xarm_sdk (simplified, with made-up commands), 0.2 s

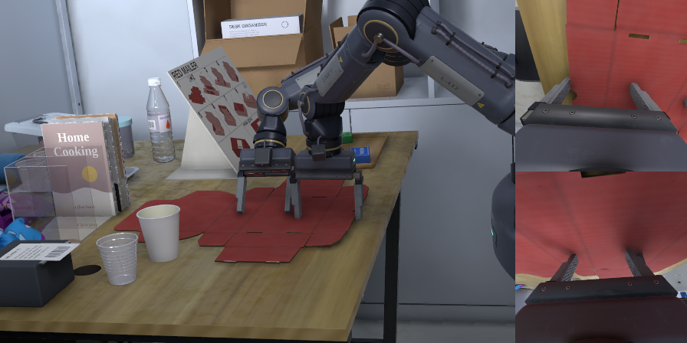R 623 5 768, 1 58 -81, -100 2 0, 90. L 487 31 764, 3 0 -100, 100 -3 3, 110. Base. Camera 161 1603 1296, 27 -93 -26, -96 -25 -10
right.set_servo_cartesian([622.6, 5.2, 768.3, -179.8, 35.7, -91.2])
right.set_gripper_position(694)
left.set_servo_cartesian([487.2, 30.6, 764.1, 178.5, -0.3, 88.5])
left.set_gripper_position(850)
base.move(0.0, 0.0, 0.0)

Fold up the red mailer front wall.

right.set_servo_cartesian([620.5, 6.4, 754.8, -179.9, 35.0, -91.3])
right.set_gripper_position(695)
left.set_servo_cartesian([493.0, 29.9, 772.3, 177.6, 0.0, 88.7])
base.move(0.2, 0.0, 0.0)
